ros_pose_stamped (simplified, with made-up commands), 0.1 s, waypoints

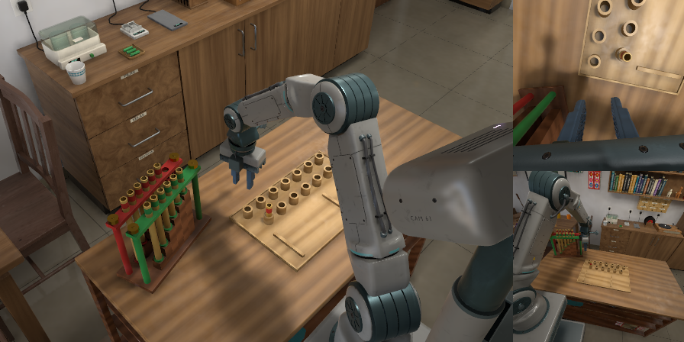R 561 -146 188, 1 0 -100, -97 -25 -1, 32. Base. Camera -96 516 1119, 49 -53 -69, -74 -68 0
pose: {position: {x: 0.5613, y: -0.1464, z: 0.1875}, orientation: {x: -0.790, y: 0.613, z: -0.004, w: 0.003}}
gripper: {position: 0.0316}
base: {forward: 0.0000, left: 0.0000, turn_left: 0.000}

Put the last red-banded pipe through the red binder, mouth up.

pose: {position: {x: 0.5245, y: -0.1949, z: 0.1360}, orientation: {x: -0.790, y: 0.613, z: -0.001, w: -0.001}}
